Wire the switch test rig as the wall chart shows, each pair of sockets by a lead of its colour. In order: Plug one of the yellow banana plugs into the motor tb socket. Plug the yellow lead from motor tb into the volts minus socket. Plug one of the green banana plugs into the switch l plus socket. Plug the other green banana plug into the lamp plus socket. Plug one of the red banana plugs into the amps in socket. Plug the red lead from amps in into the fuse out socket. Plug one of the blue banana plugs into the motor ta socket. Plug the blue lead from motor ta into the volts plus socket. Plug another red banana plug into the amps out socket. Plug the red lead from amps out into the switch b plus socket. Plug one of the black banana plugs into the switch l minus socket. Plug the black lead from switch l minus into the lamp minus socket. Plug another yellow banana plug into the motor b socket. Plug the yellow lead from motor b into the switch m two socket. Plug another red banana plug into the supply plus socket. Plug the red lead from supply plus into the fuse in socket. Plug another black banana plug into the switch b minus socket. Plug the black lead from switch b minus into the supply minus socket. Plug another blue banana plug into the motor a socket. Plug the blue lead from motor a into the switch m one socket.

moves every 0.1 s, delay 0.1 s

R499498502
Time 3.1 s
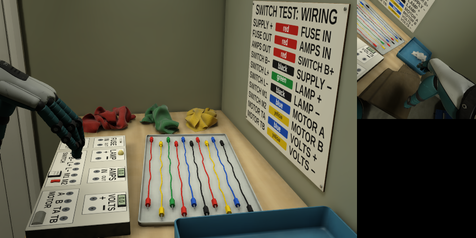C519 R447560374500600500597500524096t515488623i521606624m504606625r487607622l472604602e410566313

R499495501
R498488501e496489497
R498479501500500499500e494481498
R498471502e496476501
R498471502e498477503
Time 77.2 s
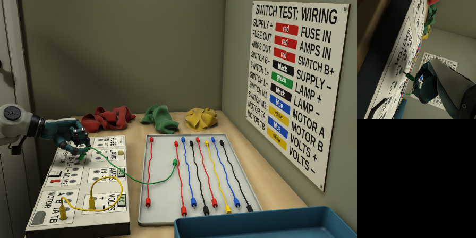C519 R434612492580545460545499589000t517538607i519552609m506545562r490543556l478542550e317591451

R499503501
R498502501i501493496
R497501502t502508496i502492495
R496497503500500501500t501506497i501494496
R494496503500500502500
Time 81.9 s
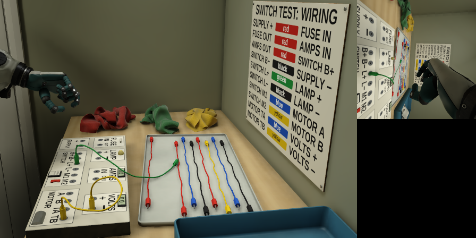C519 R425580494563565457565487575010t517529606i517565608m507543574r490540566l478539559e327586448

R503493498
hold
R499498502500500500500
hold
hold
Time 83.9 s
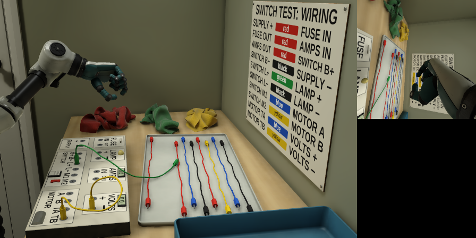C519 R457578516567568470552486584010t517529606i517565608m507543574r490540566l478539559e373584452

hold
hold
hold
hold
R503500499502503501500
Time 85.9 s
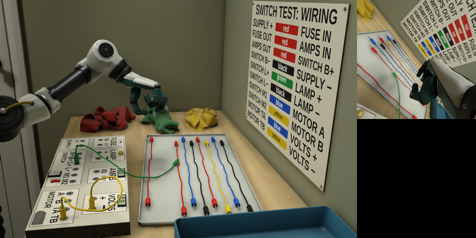C519 R481590507518596480597486521010t517529606i517565608m507543574r490540566l478539559e389578465

R518514495510514506500
R517523497511513505500
R517535499511511505500
R517543501511510504500
R516547502510509503500
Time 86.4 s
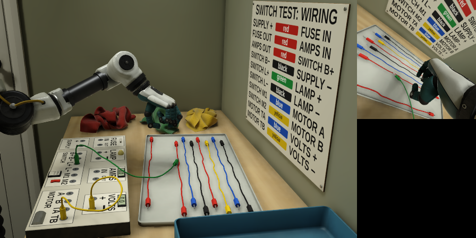C519 R490603506505600495600495497010t517529606i517565608m507543574r490540566l478539559e393577472

R515546502510508502500
R511535502507506501500
R506522502505504501500
R502509501
R500502500501501499500
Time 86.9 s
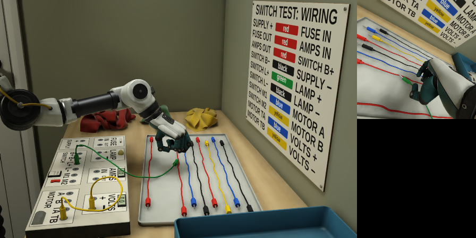C519 R496621507500600508599501486010t517529606i517565608m507543574r490540566l478539559e394577480

hold
hold
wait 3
R498497500
hold
hold
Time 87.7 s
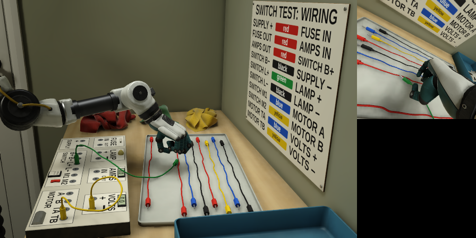C519 R496621507501600509599500485010t517529606i517565608m507543574r490540566l478539559e394577480

hold
R498506499500499500500t500502500
R498513499500497500500t500503499i500497499r500500499
R498518500500497500500t500503500i500497500r501500500
R499517500500497500500t500503499i500497499r500500499
R499515500t500499500i500500501r500500501
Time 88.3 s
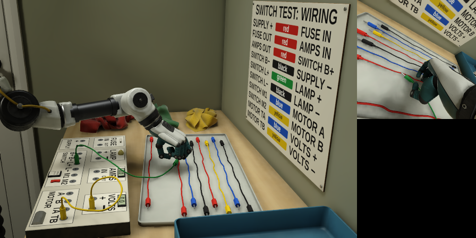C519 R496627507501600509599500489006t518531606i518563608m507543574r490540566l478539559e394578481

R499511500t500502499i500497499r500500499
R499506500t500498500i500500501r500500501
R499503500t500500501
R499501500t500499501
R498500500
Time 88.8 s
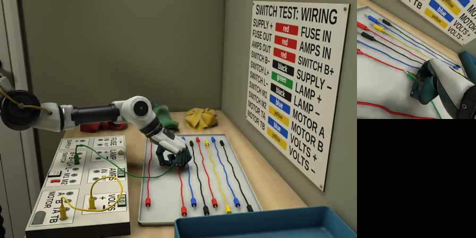C519 R496632507501600509599500490005t517532606i518561607m507543574r490540566l478539559e394578483

R498500500i499502501
hold
Ri499503501
Rt500505500i500496501
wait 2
Rt500502500i501495500
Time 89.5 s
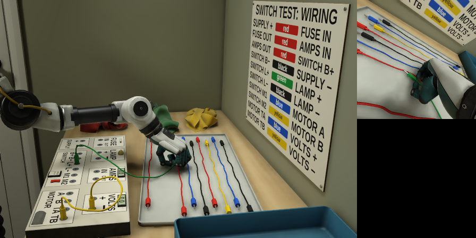C519 R496632507501600509599500490001t517535607i518559608m507543574r490540566l478539559e394578483

Ri501495500
Rt500497500
Rt500498500i499500500
Rt500503498i500497499m500500499r500500498l500500499
R497499500t500505498m500500498r500500497l501500498
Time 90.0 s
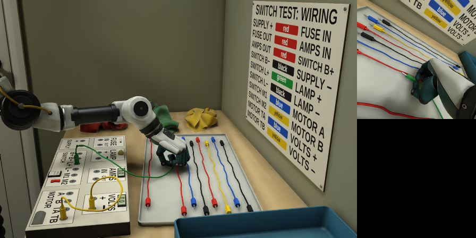C519 R496632507501600509599500490000t517535607i519554607m507543574r490540566l478539559e394578483

R497496500t501505498i501496499m500500497r500500497l501500497
R498493500r500500498
R499490500m500500498r500501498
R499485500t500505498i500496498m500501498
R499480500i500495498r500501498l500501499
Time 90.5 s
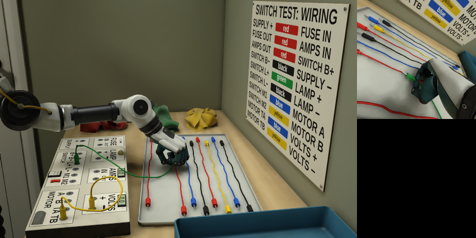C519 R496630507501600509599500490000t518537606i519553608m507543570r490540563l479539556e394578482

R499477500t501506497i501494497m500500498l500501498
R498480500t501507497m500500498r500501498
R498486500t501508496i502493496
Rm500500498r499501498l500500499
Rt501509495i501491495
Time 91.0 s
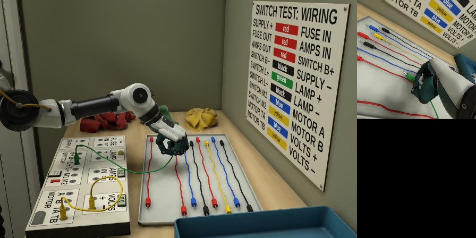C519 R496622507501600508599500490000t518537606i520553608m507544567r490542560l479541554e394577479

hold
Rt501511494i499491494m500501498r500500498l500501499
Ri500490493r500501498l500501498
Rt502512493i500489493
hold
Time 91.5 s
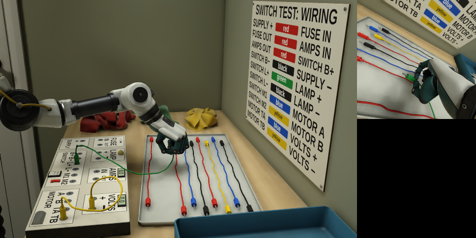C519 R496622507501600508599500490000t517538606i522552608m507545565r490542558l478541553e394577479

hold
Rt502513493m500500498r500500499l500500499
R499497500
R497489499498498499500
R495479497496495497500
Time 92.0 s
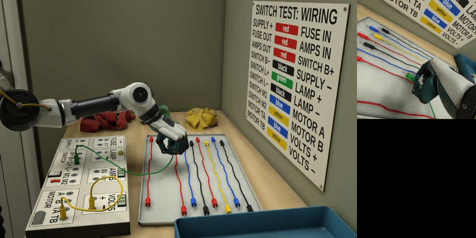C519 R496622507501600508599500490000t517538606i519552608m507545563r490543556l478542551e394577479

R493465494492491495500
R491454493490488493500
R490448492488486492500
R489449493488485492500
R488454494488485493500
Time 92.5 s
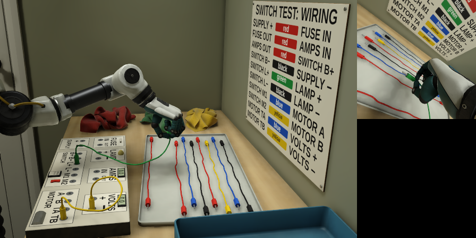C519 R494605504510599496599490506000t517538607i519552608m507545562r490543556l478542551e393576469

R487459496488485493500
R486468497488485493500
R485475499488485493500
R483483501489485493500
R482489503489485493500
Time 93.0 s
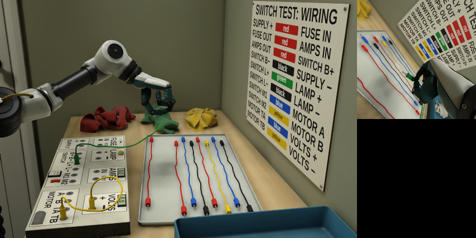C519 R488587501526594479592482534000t517538607i519552608m507545562r490543556l478542551e393571456

R481494504489485494500
R481497504488484494500
R481498505488484493500
R480500506489484493500
R479501507489485493500
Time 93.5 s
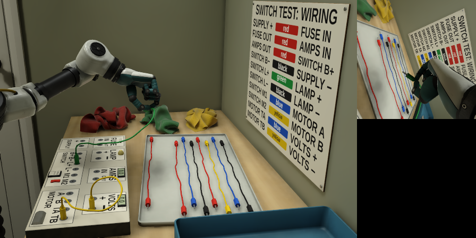C519 R480584502544585471577481561000t517538607i519552608m507545562r490543556l478542551e388566443

R478503508489485494500
R477506510489484494500
R476508511490484494500
R475510513490484494500
R473511514490484493500
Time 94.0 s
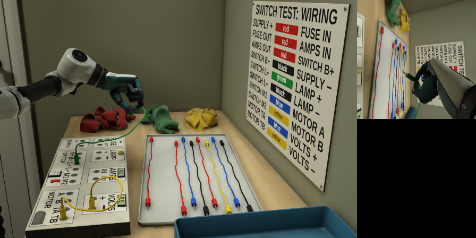C519 R470586506561573470555487582000t517538607i519552608m507545562r490543556l478542551e384562434

R472513515490483494500
R472515515491484494500
R475519513492487495500
R478525511494490496500
R482530507496493498500
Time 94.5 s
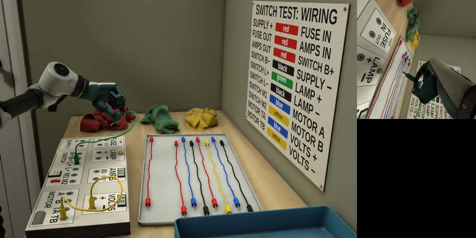C519 R457593512576561477531497595000t517538607i519552608m507545562r490543556l478542551e371573435

R486533503
R490528501
R493520501
R496510502
hold
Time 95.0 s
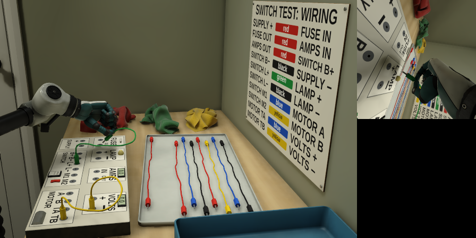C519 R451607514578559480525500597000t517538607i519552608m507545562r490543556l478542551e357584441

hold
hold
hold
hold
R501499501
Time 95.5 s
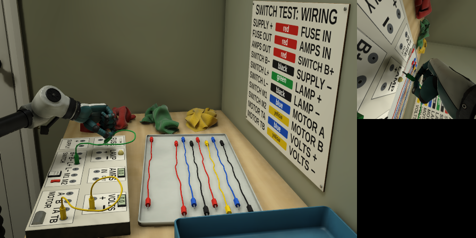C519 R450608514578559480525500597000t517538607i519552608m507545562r490543556l478542551e356585442

hold
hold
hold
R495503502498500495500
R491507502497500490500
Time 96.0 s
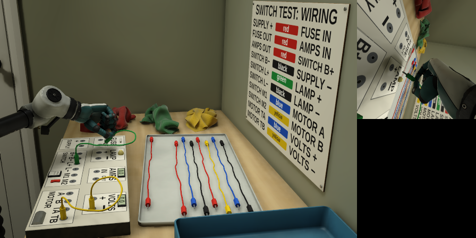C519 R451608514578559480525500597000t517538607i519552608m507545562r490543556l478542551e356585442

R488510502497501488500
R490508502497500490500
R494508502498500494500
R498506501
R500505501
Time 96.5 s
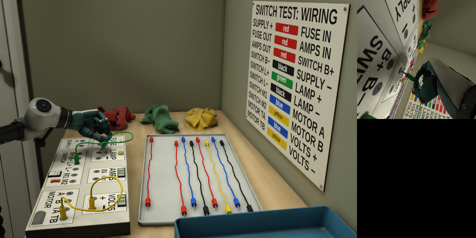C519 R447612515586545477525500597000t517538607i519552608m507545562r490543556l478542551e344590447

R499504501
hold
R497499502
R495497502500499501500
R493496502501499502500
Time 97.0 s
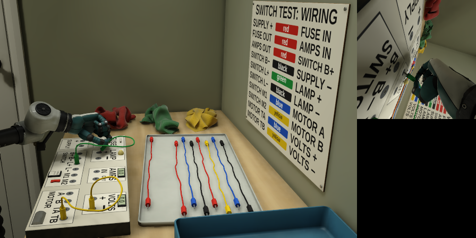C519 R447614515586545477525500597000t516538607i519552608m507545562r490543556l478542551e343591448

R493496502501500503500
R492497502i503488492
R492497502500500502500
R491498502500500503500
R492499502
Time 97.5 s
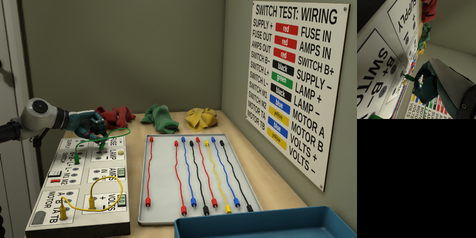C519 R443612515585548479524500597000t515538607i519552609m507545562r490543556l478542551e341591448

R492500502501501503500
R492500502501501503500
R492501501500500503500
R494501501500500502500
hold
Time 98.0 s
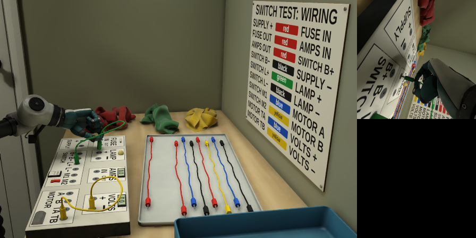C519 R440612516583552479525500597000t515538607i519552609m507545562r490543556l478542551e339591448

hold
hold
R500504500t505516490i504485489
R500507499t505517490
R499509498i504484489
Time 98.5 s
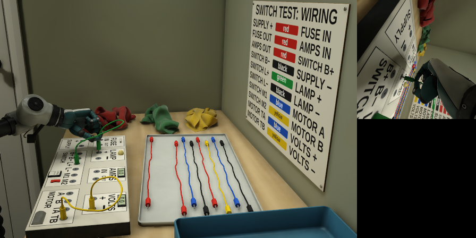C519 R439612516583552479525500597000t515538607i519552609m507545562r490543556l478542551e338591448

R499508498t505517489
R500510498
R500512497
R500512497
R500510498
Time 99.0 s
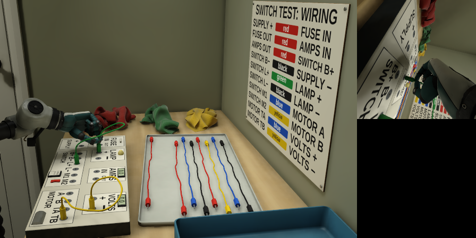C519 R439615516583552479525499597000t514538607i519553609m507545562r490543556l478542551e338591448

hold
R500509499
hold
hold
R501504499t506516490i504484488
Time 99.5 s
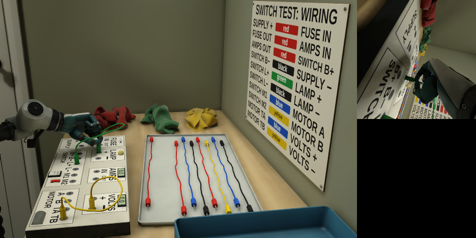C519 R439615516583552480524499597000t514538606i519553609m507545562r490543556l478542551e338591448

R501499500500500500500t505511494i502490492m500500502r500500502l501500501
R501498501t504500498i500502496m500499507r500498506l501499503
R499497501t503492500i498511498m500498509l501497506
R493494503t502489501i497512499m499500506r500498507l501498507
R486490505t501490502m499500505
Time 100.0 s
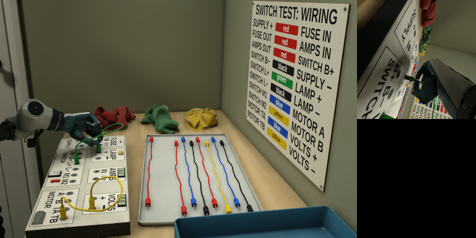C519 R439614516583552480524499597006t517532606i518562607m507543571r490540563l479539557e337591448

R480483506t500496501m500500502r500500502
R478475507t500500499m500500502r500500501l500500501
R481464506t500501499i500499500m500500501
R487457506500501500500r500500501
R496457508502503502500
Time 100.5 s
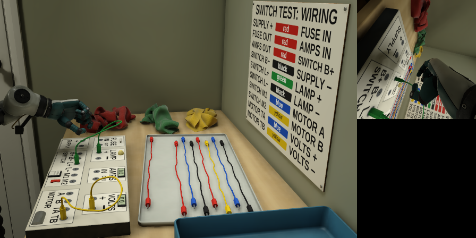C519 R430603518583552480524499597011t518529606i517565607m506543574r490540566l479539559e329593452

R504461511504505505500
R513468514507508508500
R520474517509511509500
R523478519510512510500
R523479520511512511500
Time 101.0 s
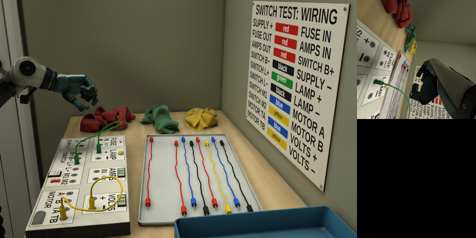C519 R435587524574563476537492593010t518529606i518565607m506543574r490540566l479539559e339598467

R521480518510512510500
R520481516509511509500
R514485512507508507500
R509489508505505504500
R503494504
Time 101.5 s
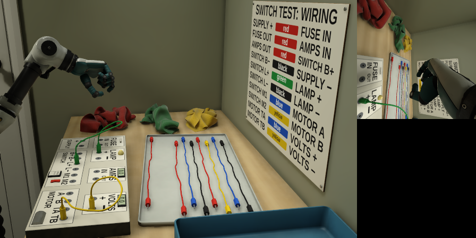C519 R444579531559577475554485583010t518529606i518565607m506543574r490540566l479539559e359598486

hold
R499498501500500500500
hold
hold
B500498500
B499491500
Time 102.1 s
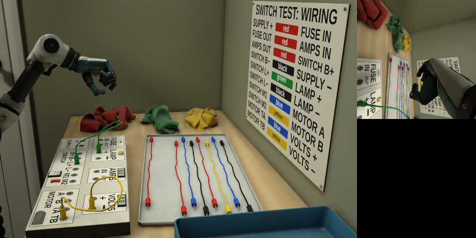C519 R445579532558578476555485582010t518529606i518565607m506543574r490540566l479539559e361597488

R499499499 B499481500
B498471500
B497463500
B497457499
B497454499
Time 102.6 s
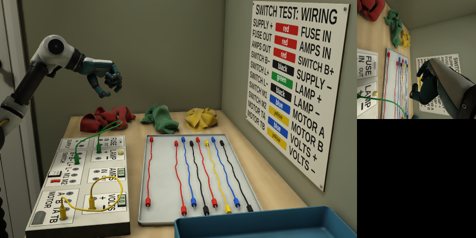C519 R452579523558578475555485582010t518529606i518565607m506543574r490540566l479539559e368597478

B497453500
B497456500
B497460500
B497464500
B498472500
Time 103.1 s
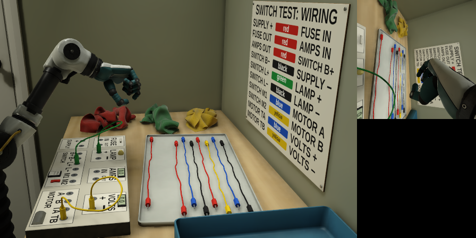C519 R469579502558578475555485582010t518529606i518565607m506543574r490540566l479539559e386597457

B499483499
B500492499
hold
hold
hold
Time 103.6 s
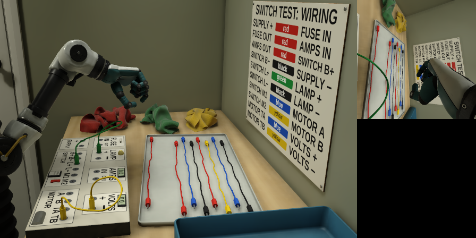C519 R473579497558578475555485582010t518529606i518565607m506543574r490540566l479539559e388597455

hold
R503504505502503502500
R506510513505506504500
R511516523507509506500
R514521527509512508500
